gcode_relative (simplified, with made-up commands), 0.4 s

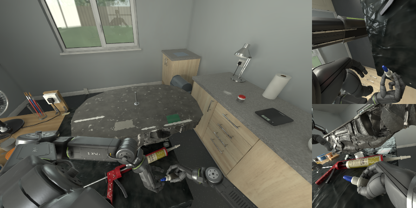R 362 98 955, -68 52 -51, 61 79 -2, 19, tips 12 27 104, 20 59 105, 5 59 104, -8 36 47, -18 35 43. L 307 125 1055, 63 -55 -55, 78 37 51, 31, tips 13 -18 104, 19 -61 106, 5 -61 105, -8 -34 53, -18 -33 47. Camera 127 45 1602, 68 40 -62, 51 -86 0

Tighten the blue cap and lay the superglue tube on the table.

T1 G91 G1 X-2.7 Y9.3 Z-28.0 A-4.8 B-5.9 C2.3 S4.0
T2 G91 G1 X0.4 Y0.4 Z4.1 A-0.9 B1.1 C0.8 S31.1
T2 M100 (thumb) -1.0 -0.4 0.2
T2 M100 (index) 1.0 0.2 0.0
T2 M100 (ring) 0.1 -0.3 1.7
T2 M100 (little) 0.7 0.0 2.9
